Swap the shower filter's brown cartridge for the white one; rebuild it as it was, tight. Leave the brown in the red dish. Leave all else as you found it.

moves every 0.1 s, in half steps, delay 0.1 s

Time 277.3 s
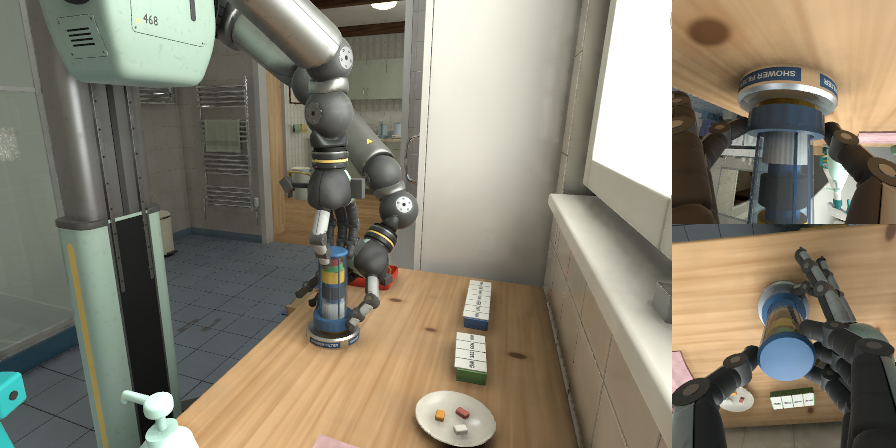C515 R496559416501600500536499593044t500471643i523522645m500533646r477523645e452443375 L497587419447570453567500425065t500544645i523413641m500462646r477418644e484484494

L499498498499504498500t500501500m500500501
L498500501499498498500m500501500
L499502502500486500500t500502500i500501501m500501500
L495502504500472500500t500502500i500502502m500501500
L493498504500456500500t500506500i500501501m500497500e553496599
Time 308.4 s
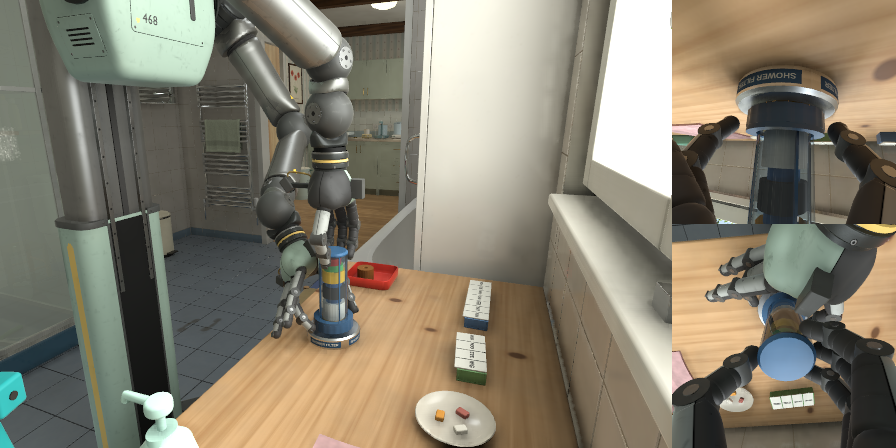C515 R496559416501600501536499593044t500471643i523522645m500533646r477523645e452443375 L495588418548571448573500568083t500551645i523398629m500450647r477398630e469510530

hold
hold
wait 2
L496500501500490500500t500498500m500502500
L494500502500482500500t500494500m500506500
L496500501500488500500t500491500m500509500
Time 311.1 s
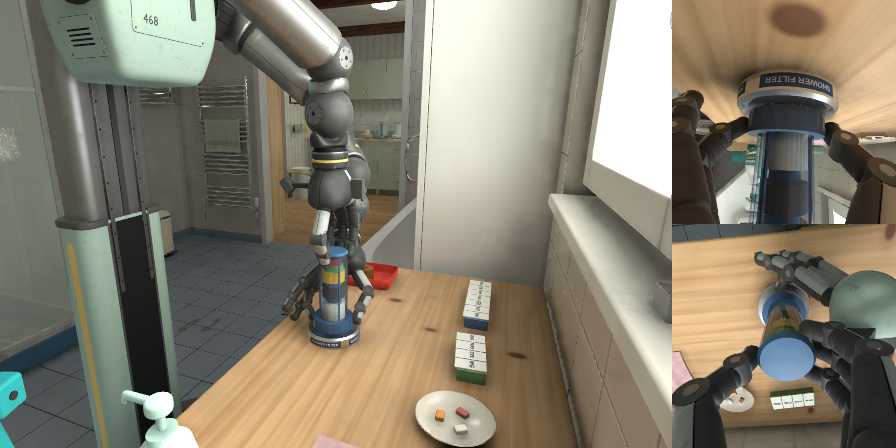C515 R496559416501600501537499593044t500471643i523522645m500533646r477523645e452443375 L496588419482570431597500475064t500544644i523422645m500462647r477419644e489492527

L505500494501566498500
L502498493502552499500t500475496r500501500
L495496491500532500500m500542486
Lt500471494i500500499m500551479
L492496494t500465491m500560470
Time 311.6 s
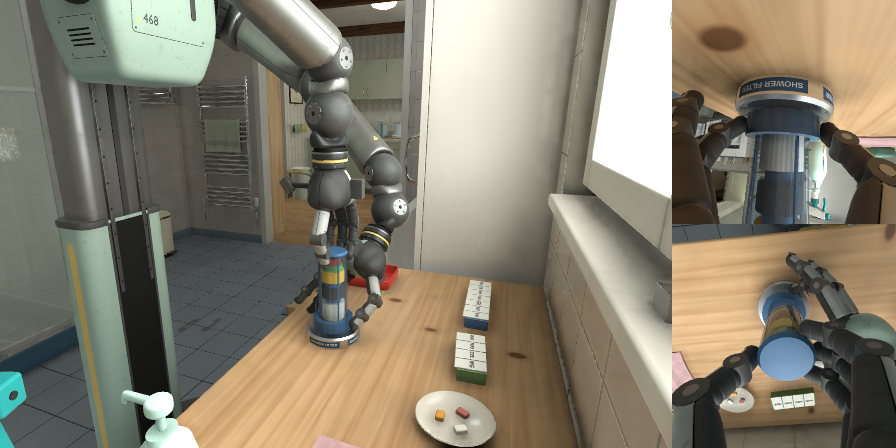C515 R496559416501600501537499593045t500471643i523522645m500533646r477523645e452443375 L498589419454571446577501436064t500541644i523422645m500460648r477422645e487484501

Lt500463490m500560469
Lm500561469
Rt500530489i500488497m500479496r500488497 Lt500470493m500552478
R492514502t500512497i500495499m500492499r500495499 L491496497499502498500t500488498m500522496
R492510502t500499500i500500501m500500501r500500501 L491496497499496498500t500501500m500500501
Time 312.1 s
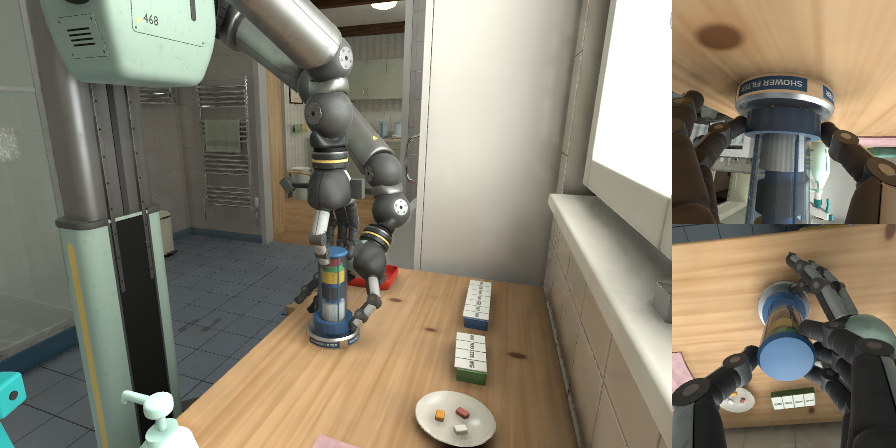C515 R496559416501600501537499593045t500470643i523522645m500533646r477523645e451443375 L498589419454571447576500435064t500541644i523422645m500460647r477422645e487484499

R494506502i500501500m500501500r500501500 L491494497498498501500m500499500
R492500502 Lt500501500
Rt500501500i500501500m500501500r500501500 Lt500501500m500500499
R494498500t500499500i500503500m500503500r500502500 Lt500503501i500499500m500499500r500498499
Rt500494500i500510500m500507500r500509500 Lt500511502i500492496m500493500r500492496
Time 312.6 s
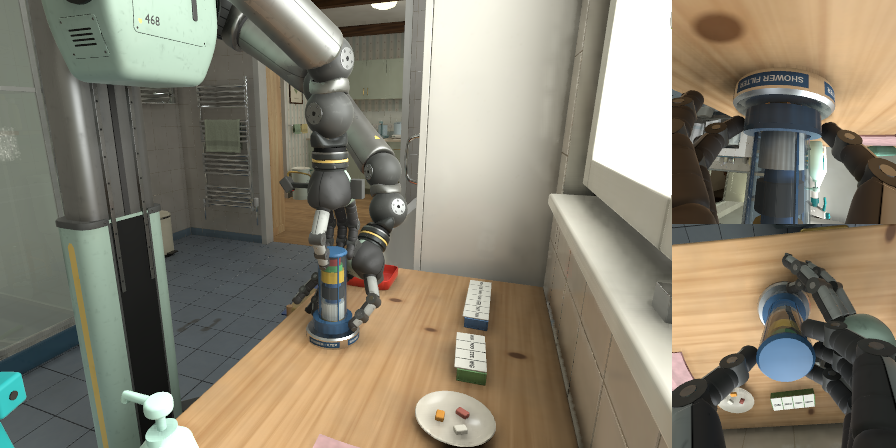C515 R496559416500600500537499593050t500467644i523524645m500535647r477525645e452443375 L497588418455571445577500437069t500543644i523422645m500456647r477422645e489484503

Rt500488501i500518501m500510500r500517501 Lt500518501i500487493m500484499r500484491
Rt500486501i500518501m500511500r500522500 L502494512500492500500t500520501i500486492m500483499r500483490
R498496501t500486501i500516501m500511500r500517501 L509486522500484500500t500518500i500487492m500486499r500484490
R499478502t500487501i500512501m500511500r500512501 L514476540500476500500i500490493r500490492
R499454502t500489500i500510500m500510500r500508500 L515466550500468500500t500505499i500491493r500493494
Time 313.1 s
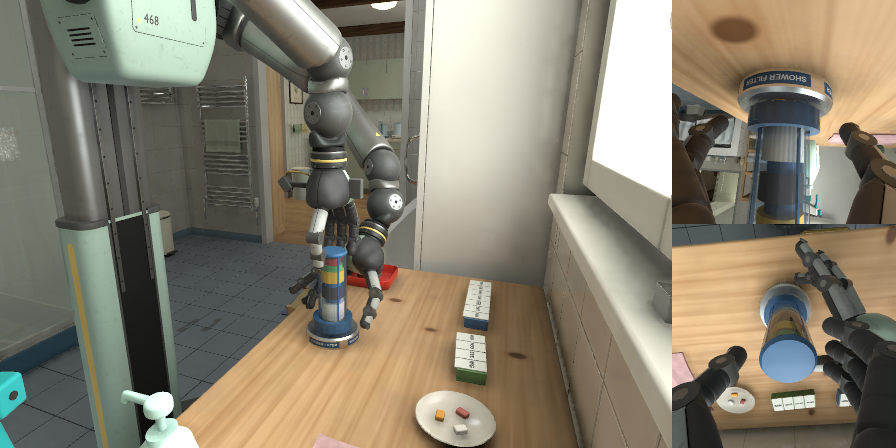C515 R495558416500600500536500593076t500454645i523544646m500548647r477547646e451443375 L499586421460571442582500443109t500565646i523406636m500439647r477403634e492484510

R499430502t500493500m500506500r500505500 L512460561500462500500i500493494
R499414502m500502500 L505456567498458501500t500499499
R498424501i500502500m500499500 L495458566498460501500t500499500i500497498
R498446501m500498500 L487462560498464501500t500498500
R498470499e502478506 L485470546500470500500
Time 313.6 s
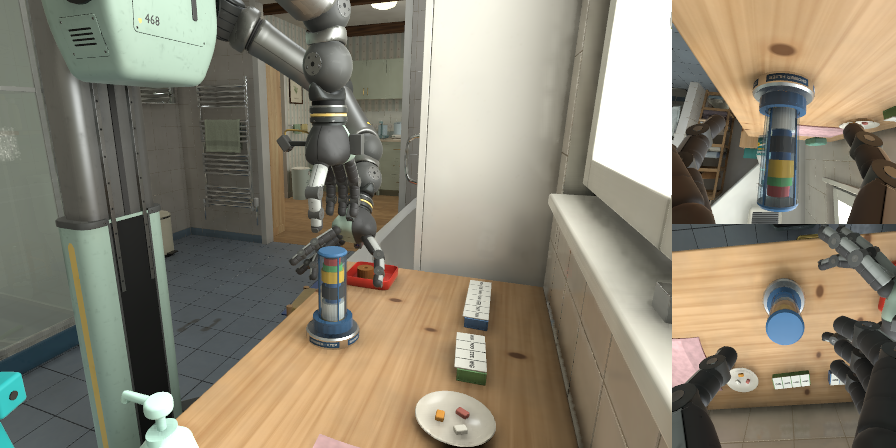C515 R496540417500600500536500593091t500446645i523552647m500555647r477553646e449433371 L501576438483571431597500476112t500566645i523397629m500437647r477398629e495483545

Re504490507 L484480532500480500500
L490488516498490501500
hold
L496500499500500500500
R498498501 L496500499
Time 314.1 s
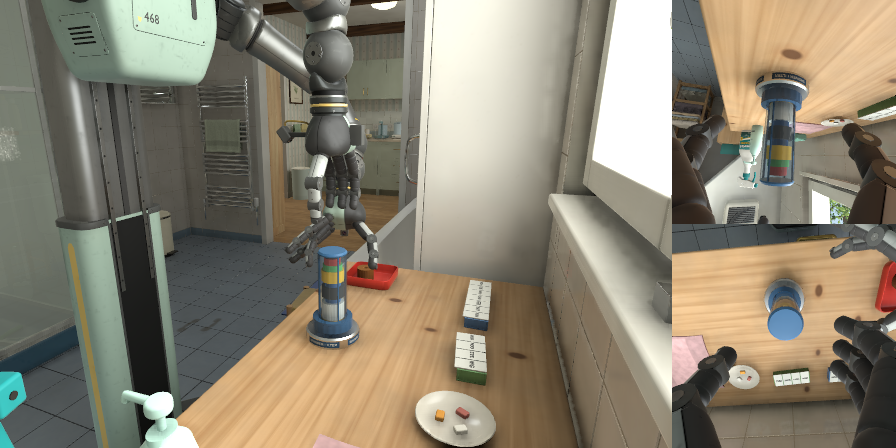C515 R496538416500600500536500593090t500445645i523553647m500553647r477553646e449430371 L499572444492570429599500489110t500565645i523397629m500437647r477398629e491482559

hold
hold
hold
R498498499 L496500501
hold
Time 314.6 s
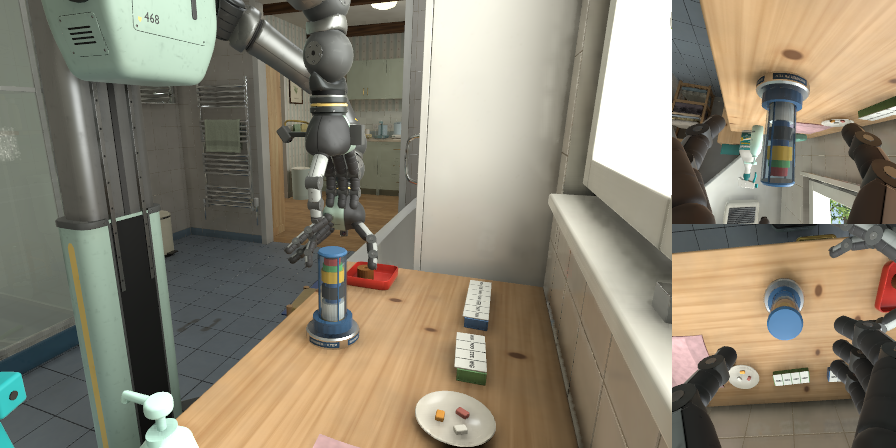C515 R496537417500600500536500593090t500445645i523553647m500553647r477553646e449430371 L499572444492571430599500489110t500565645i523397629m500437647r477398629e491482559

hold
hold
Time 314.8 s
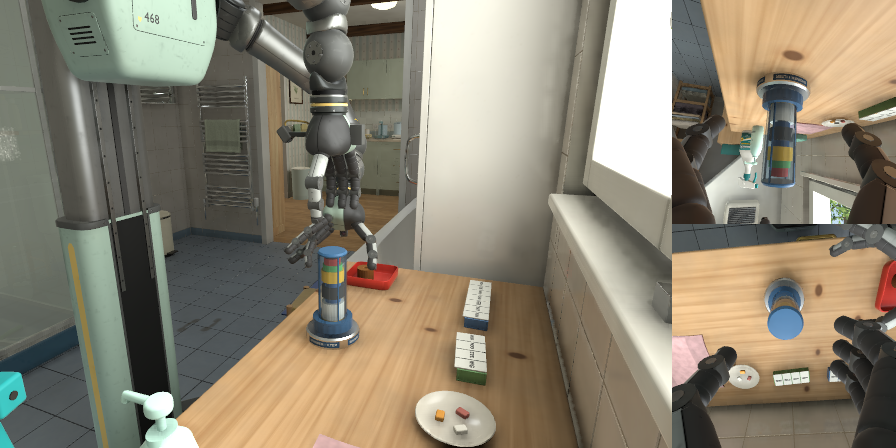C515 R496537416500600500536500593090t500445645i523553647m500553647r477553646e449430371 L499572444492571430599500489110t500565645i523397629m500437647r477398629e491482559

hold
L498498501
done
